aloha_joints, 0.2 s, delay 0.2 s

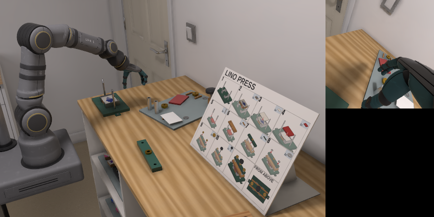R joints -8 7 18 111 -23 26 45, 487 196 1069, 0 16 -99, 100 1 0, 69, tips 13 -2 105, 20 80 106, 6 80 105. Torso joints 593. Base. Camera 38 -1215 1652, 34 84 -43, 91 -40 -7
[-0.141, 0.128, 0.314, 1.941, -0.396, 0.456, 0.788, 0.86, 0.013, -0.002, 0.105, 0.020, 0.080, 0.106, 0.006, 0.080, 0.105, 0.593, 0.000, 0.000, 0.000]

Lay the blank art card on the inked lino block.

[0.167, 0.230, 0.325, 1.861, -0.231, 0.420, 0.313, 0.86, 0.013, -0.002, 0.105, 0.020, 0.080, 0.105, 0.006, 0.081, 0.105, 0.593, 0.000, 0.000, 0.000]
